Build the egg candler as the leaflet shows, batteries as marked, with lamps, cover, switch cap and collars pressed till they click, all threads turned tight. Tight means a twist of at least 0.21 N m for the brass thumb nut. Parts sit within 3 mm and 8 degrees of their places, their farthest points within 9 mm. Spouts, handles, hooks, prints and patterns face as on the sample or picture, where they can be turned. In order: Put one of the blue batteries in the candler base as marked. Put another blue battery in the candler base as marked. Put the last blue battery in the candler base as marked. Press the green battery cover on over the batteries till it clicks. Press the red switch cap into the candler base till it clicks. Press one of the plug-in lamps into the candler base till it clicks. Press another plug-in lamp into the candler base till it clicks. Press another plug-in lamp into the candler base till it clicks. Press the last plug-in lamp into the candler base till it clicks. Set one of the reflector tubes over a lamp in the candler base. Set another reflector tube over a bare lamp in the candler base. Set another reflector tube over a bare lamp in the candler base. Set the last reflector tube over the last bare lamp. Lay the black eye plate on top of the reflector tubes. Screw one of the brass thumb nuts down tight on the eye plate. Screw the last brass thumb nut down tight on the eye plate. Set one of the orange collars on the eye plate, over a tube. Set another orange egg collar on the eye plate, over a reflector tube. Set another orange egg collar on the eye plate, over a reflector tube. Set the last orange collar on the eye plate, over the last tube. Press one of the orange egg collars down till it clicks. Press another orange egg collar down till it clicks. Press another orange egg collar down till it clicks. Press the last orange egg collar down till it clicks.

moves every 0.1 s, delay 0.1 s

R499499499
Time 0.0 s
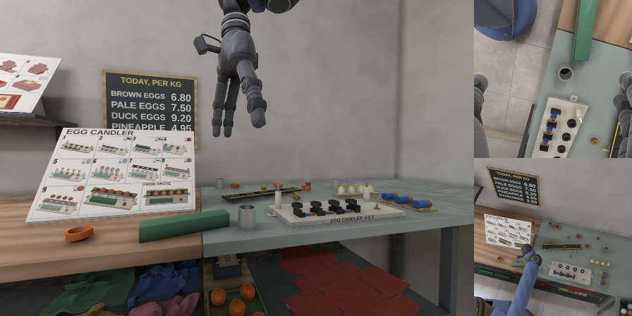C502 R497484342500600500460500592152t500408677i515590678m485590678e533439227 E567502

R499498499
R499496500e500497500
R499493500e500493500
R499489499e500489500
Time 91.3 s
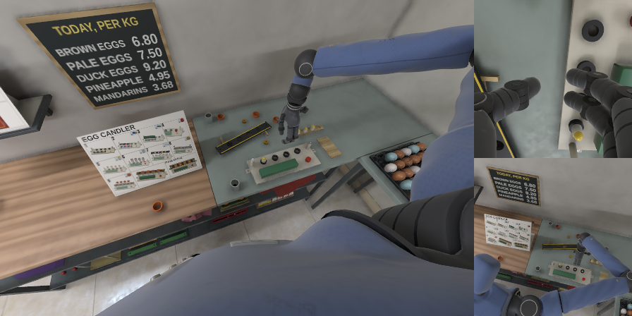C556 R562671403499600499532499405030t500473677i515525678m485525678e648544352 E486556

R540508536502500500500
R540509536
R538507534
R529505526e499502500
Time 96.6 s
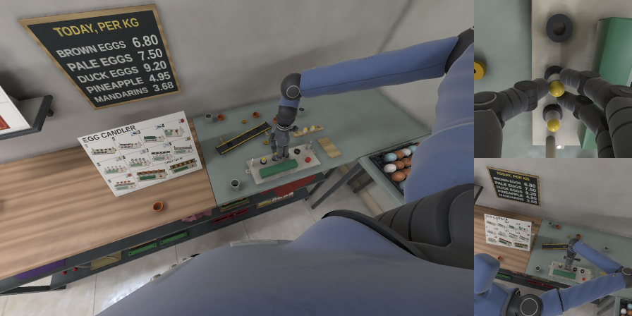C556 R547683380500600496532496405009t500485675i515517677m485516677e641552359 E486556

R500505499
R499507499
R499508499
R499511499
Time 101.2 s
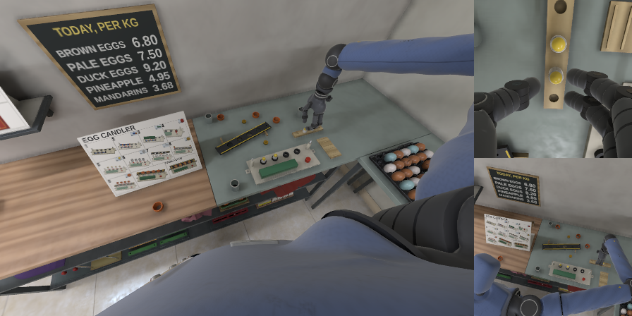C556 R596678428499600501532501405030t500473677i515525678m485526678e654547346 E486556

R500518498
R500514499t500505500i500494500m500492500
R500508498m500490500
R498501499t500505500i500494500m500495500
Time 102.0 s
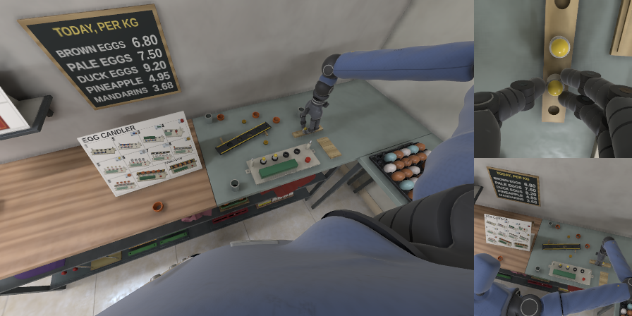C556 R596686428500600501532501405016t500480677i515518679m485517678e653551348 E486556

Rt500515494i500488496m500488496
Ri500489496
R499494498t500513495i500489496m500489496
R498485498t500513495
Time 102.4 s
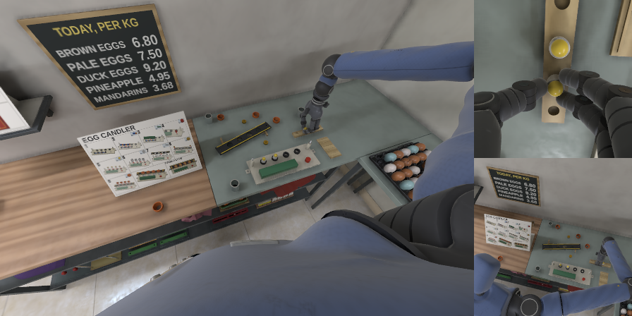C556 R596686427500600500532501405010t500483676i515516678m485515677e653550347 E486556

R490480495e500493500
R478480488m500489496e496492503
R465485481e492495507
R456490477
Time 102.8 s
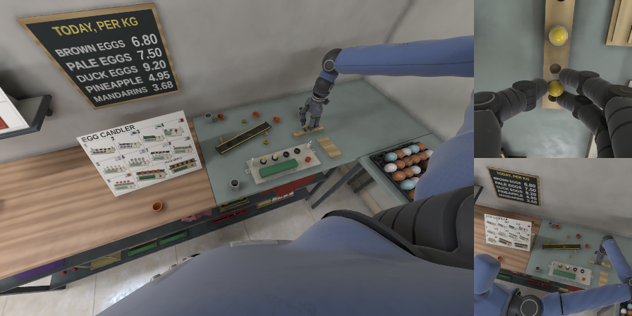C556 R590679424500600501532501405010t500483676i515516678m485515677e653546348 E486556

R454494472
R458495466
R464496459
R472496453e501502498
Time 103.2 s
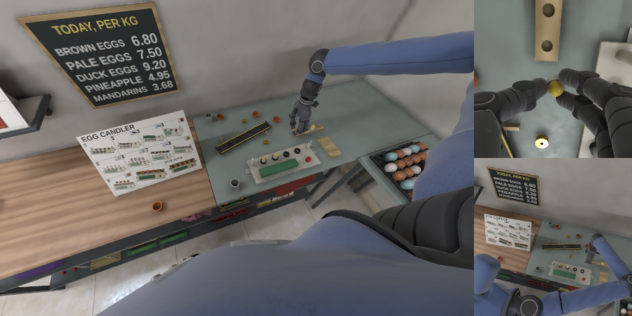C557 R573676412500600501532501405010t500483676i515516678m485515677e651546350 E486556

R479496450e506500494
R484498448e507503492
R488502456e507504493
R492506468
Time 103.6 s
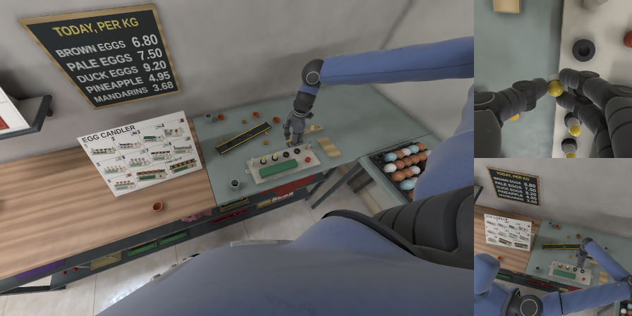C556 R564677392500600501532501405010t500483676i515516678m485515677e653547348 E486556

R495505483
R498503492
R499500498
hold
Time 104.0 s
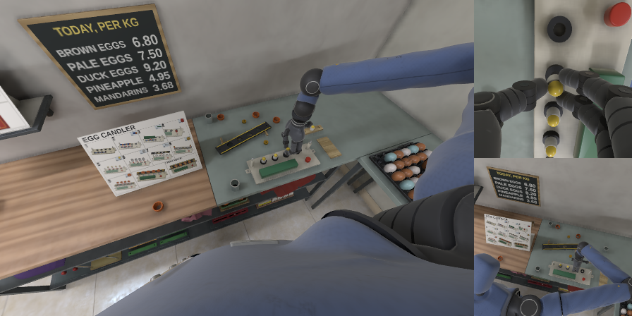C556 R563679386500600501532501405010t500483676i515516678m485515677e654549347 E486556

hold
hold
hold
R500498499
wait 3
R499503498t500518492i500485494m500485494
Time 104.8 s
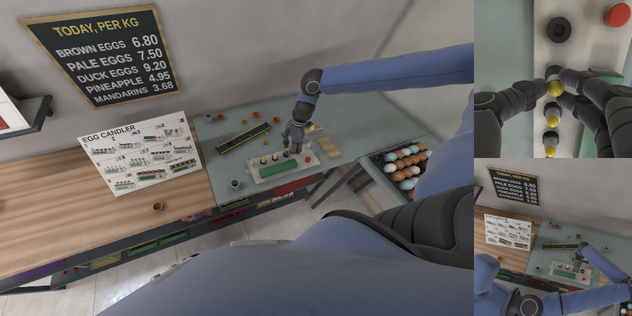C556 R563679386500600500532501405010t500483676i515516678m485515677e654549347 E486556

R499507498t500521490i500482492m500482492
R499508498499500500500t500523489i500481492m500481492
R499505499t500523489m500480492
R499505499i500481492
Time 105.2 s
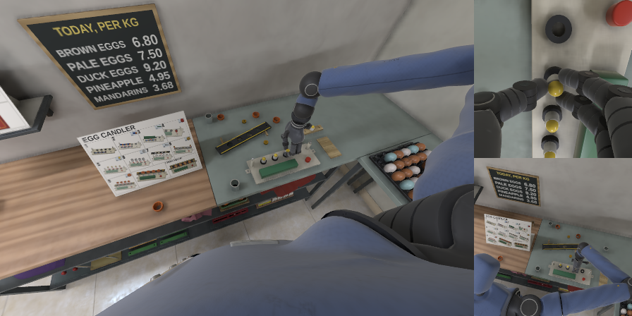C556 R563682385499600499532500405009t500483675i515515677m485514677e653550348 E486556

R499506499
R500507499m500481491
R500508499
R500511498
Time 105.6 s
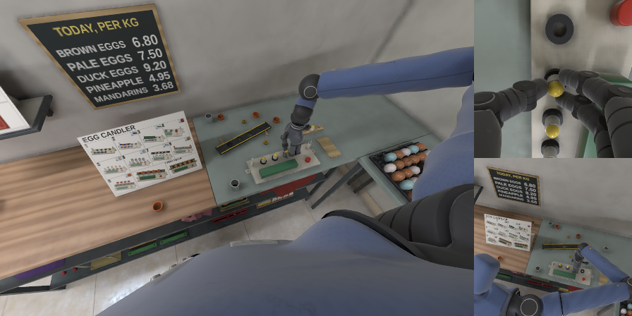C556 R563685386499600500532500405009t500483675i515515677m485514677e653552349 E486556

R499514498
R500514499
hold
R500513498
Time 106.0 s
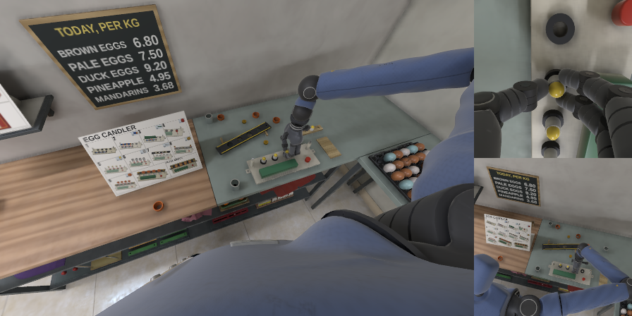C556 R563685387500600500532500405008t500485674i515516677m485515676e652552350 E486556

hold
R500511498
R500503498
R500496498
R500495498
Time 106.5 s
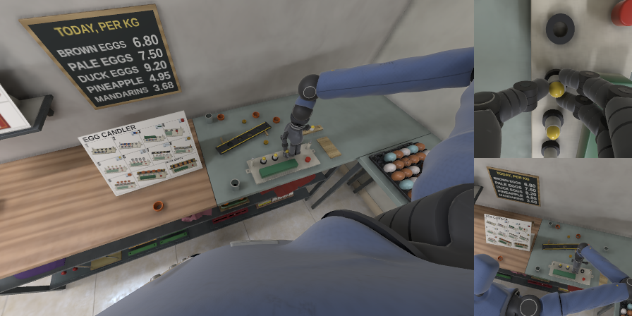C556 R563685386500600499532499405009t500484675i515516677m485515677e653552349 E486556

R500495498
hold
R499496498501500500500
hold
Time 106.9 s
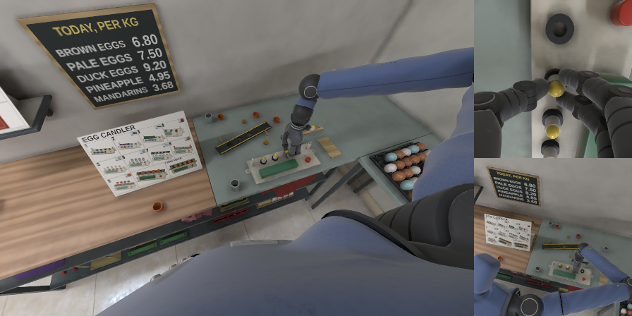C556 R563684385499600500532500405009t500484675i515515677m485514677e653552348 E486556

Rt500523489m500481492
Rt500518492i500486494m500486494
R500498499t500506497i500495498m500495498
R500499499t500499500i500501500m500501500
Rt500498500i500502500m500502500
Rt500497500i500503500m500503500
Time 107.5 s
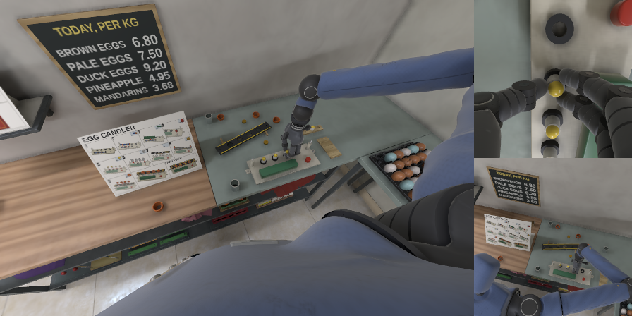C556 R563685385499600500532500405012t500482675i515517678m485516677e653552348 E486556

R500498499t500496500i500504500m500504500
R499496499t500493500i500507500m500508500e501496500
R500488499t500494501m500509500
R502478501t500497501m500506500
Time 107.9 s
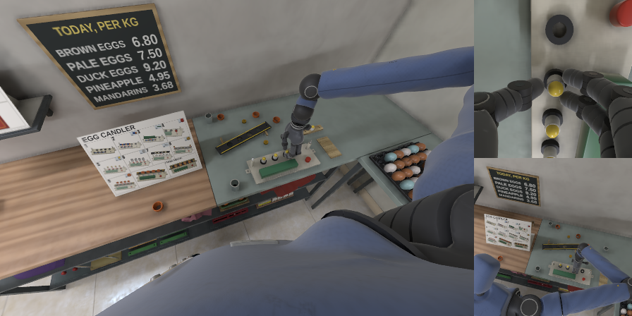C556 R563683385499600500532500405023t500476675i515522678m485521677e653551348 E486556

R508467509t500499501m500502501
R517463517t500499500i500501500
R526470526i500501500
R532480533t500499500e509491489
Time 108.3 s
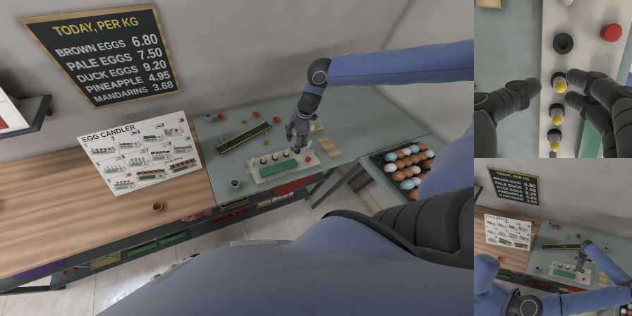C556 R568670391499600500533501405029t500474676i515525678m485525678e657546344 E486556

R535490536
R535495537
R537500537
R537503537
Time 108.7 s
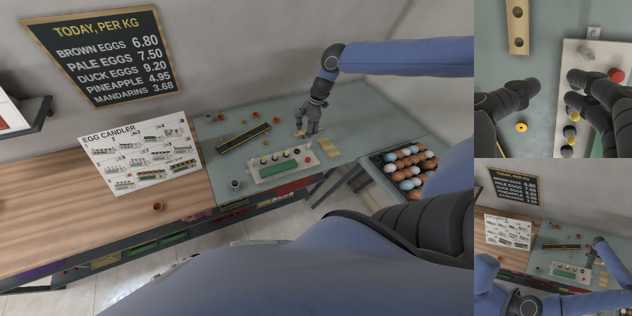C556 R585668409499600499533500405029t500473676i515525678m485525678e660545339 E486556

R536505536e497502503
R535507536e495500506
R535509536
R533512532
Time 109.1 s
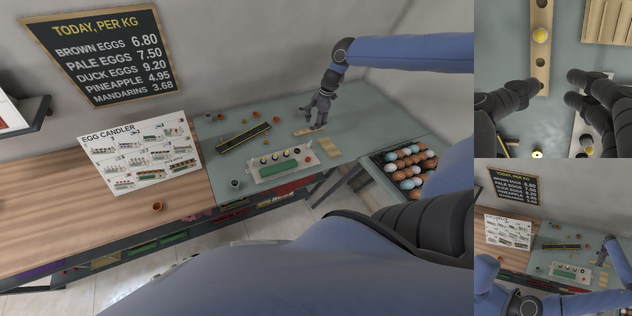C556 R601671425499600499532500405029t500473676i515525678m485525678e659545341 E486556

R523515522
R513514513
R505508504
R501501500502500499500
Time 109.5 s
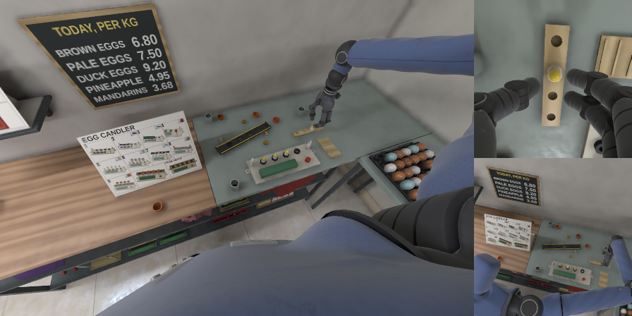C557 R608677431499600499532500405029t500473676i515525678m485525678e656547343 E486556

hold
hold
R499508499
R498517499
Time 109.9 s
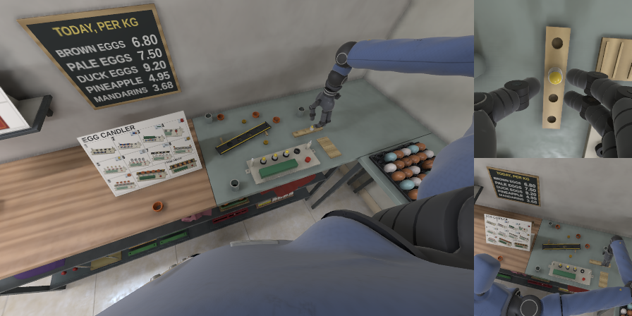C556 R608677432500600501533501405029t500473676i515525678m485525678e657547343 E486556

R499520499
R499516499t500503500i500496500m500495499
R499511498t500510500i500490500
R499504498t500504500i500494500m500495500
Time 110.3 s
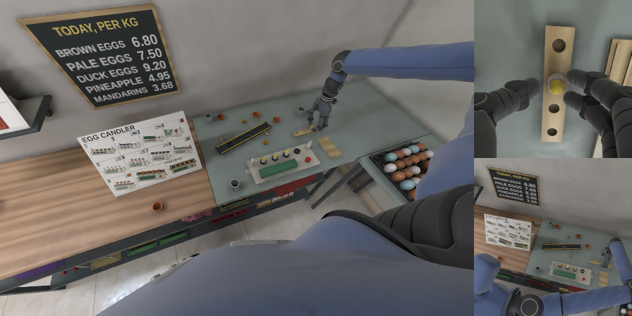C557 R608686431500600500533500405023t500476676i515522678m485522678e655550345 E486556

Rt500504500i500495500m500496500
Rt500503500i500497500m500496500
R499499499t500501500i500499500m500499500
Rt500505499i500496499m500497499
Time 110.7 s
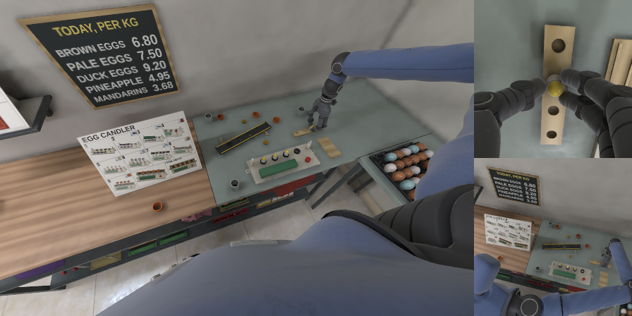C556 R608686432500600501533501405015t500481676i515517678m485518678e655551345 E486556

Rt500510496i500492497m500493497
R499498499t500515494i500489496m500489496
Rt500513494i500489496
Rt500513495i500489496m500489497
Rm500489496
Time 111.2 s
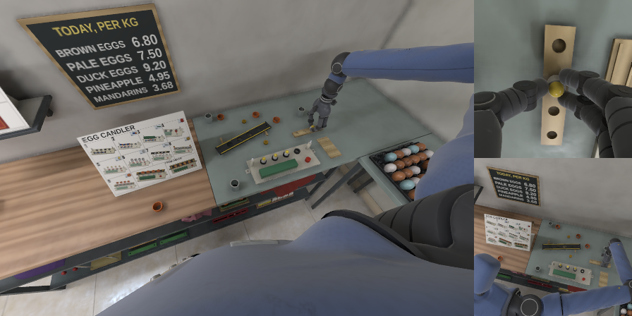C556 R608686432500600501532501405011t500484676i515516678m485517677e655551345 E486556

R499497499i500489496
Re497498503
hold
hold
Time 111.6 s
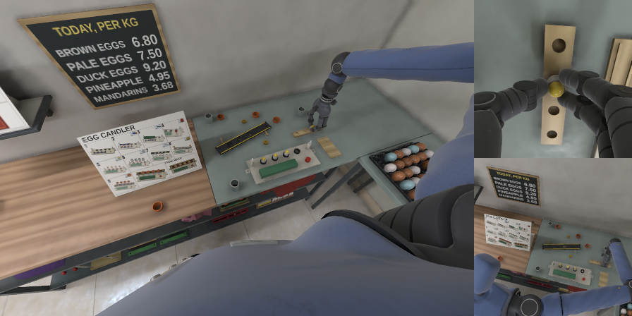C556 R608686432500600501532501405010t500484676i515516677m485517677e655550345 E486556

hold
R498488498
R496476495
R488467484
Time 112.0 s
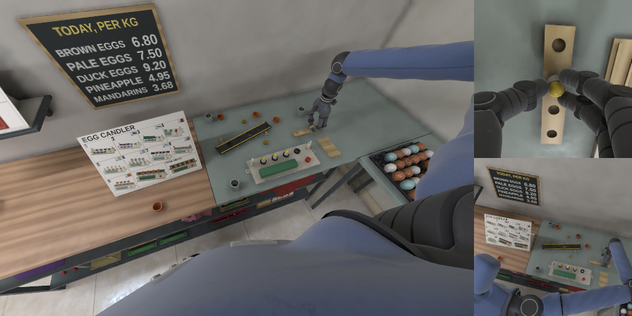C557 R607683431500600501532501405010t500484676i515515677m485517677e656548344 E486556

R480466471
R473469462
R469474458
R468479457e507493491
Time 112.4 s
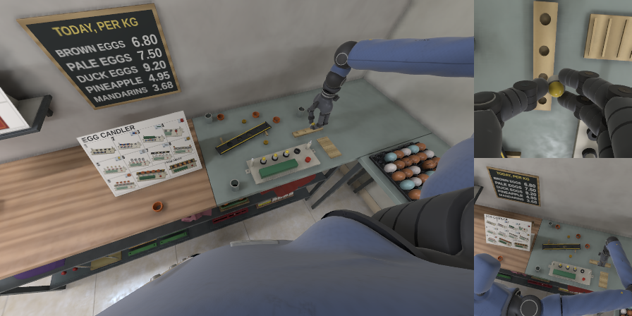C556 R600671421500600502532502405010t500484676i515515677m485517677e661545339 E486556

R468483456
R467491455
R467500455
R472515462
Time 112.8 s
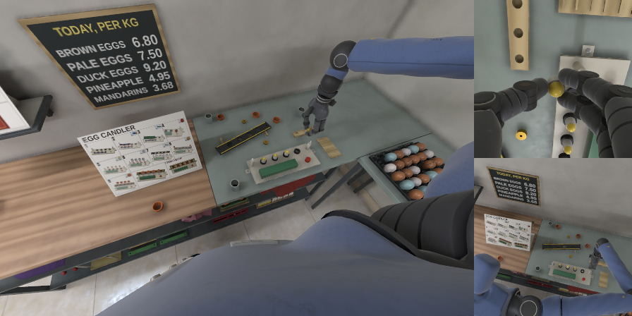C556 R585665401500600502532502405010t500484676i515515677m485517677e664544335 E486556

R479528471
R488532483
R495525493e495507505
R499513497
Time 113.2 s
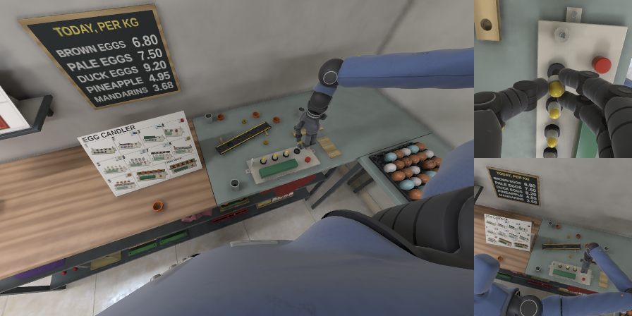C556 R578677391500600501533501405010t500484676i515515677m485517677e662548338 E486556

hold
hold
hold
R499503499499500500500t500515493i500487495m500487495
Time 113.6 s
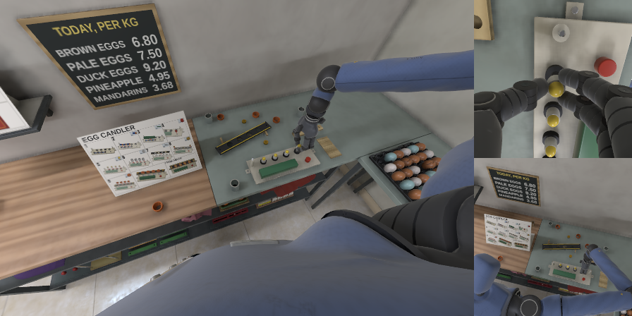C556 R578679391500600501532501405010t500484676i515515677m485517677e661548338 E486556

R499508500497500500500t500520490i500483493m500483493
R500508500t500523489i500481492m500481492
R500505499t500523489
R500505498i500481492m500480492
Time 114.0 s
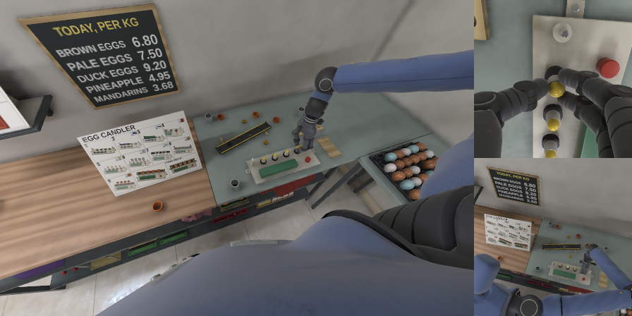C556 R578682391500600498532498405009t500484675i515515677m485516677e660549340 E486556

R499506498
R499507499
R499508499
R499511499
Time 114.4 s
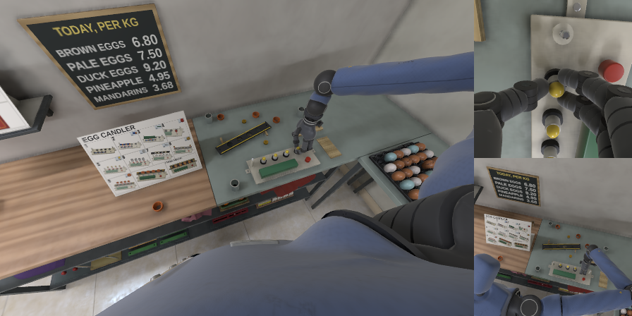C556 R578684391500600498533498405009t500484675i515515677m485516677e660550341 E486556

R499513499
R499513498
hold
hold
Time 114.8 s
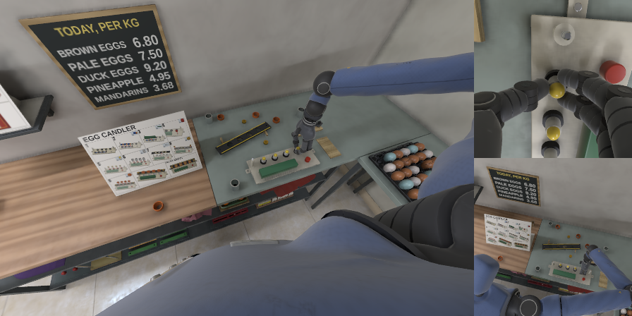C556 R578685393500600498533498405008t500485675i515515677m485516677e659551342 E486556

R499503498
R499495498
R499494498
hold
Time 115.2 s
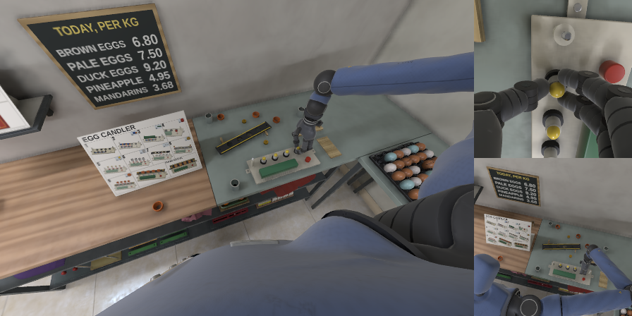C556 R578684391500600498533498405008t500485675i515515677m485517677e660551340 E486556

hold
R498497498t500512495i500490496m500490496
R498498499t500501500i500501500m500501500
Rt500499500i500502500m500502500
Rt500498500i500503500m500503500
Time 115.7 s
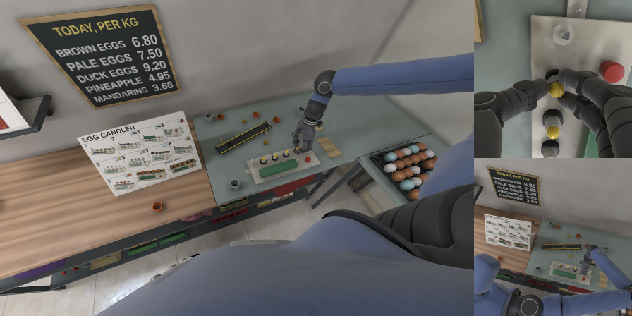C556 R578684391500600498532498405011t500484676i515516678m485518678e660551340 E486556

R499498498t500497500i500503500m500503500
R499496498t500494500i500507500m500506500
R498487499t500492500i500507500m500506500
R496476502m500503500e502490498
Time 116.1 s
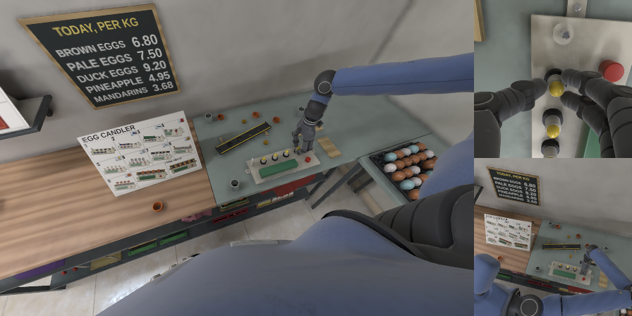C556 R578683391500600498533498405020t500479676i515521678m485522678e660550340 E486556

R487466509e495487506
R476463517t500495501i500505500m500504500e485486517
R465469526t500488501i500511500m500511500e475487528
R459478532m500511500e466490535
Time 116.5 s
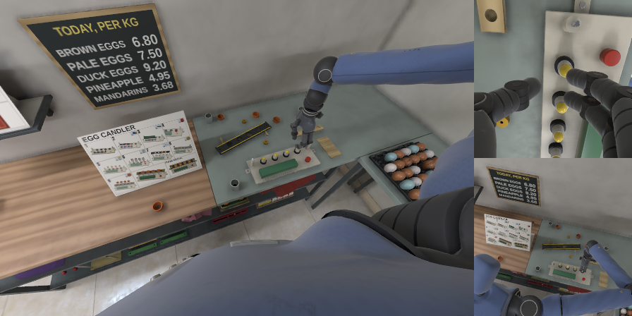C556 R571670397499600498532499405032t500472676i515527678m485526678e654544346 E486556

R456488533e462493537
R456492534501500500500
R455496533
R455500532
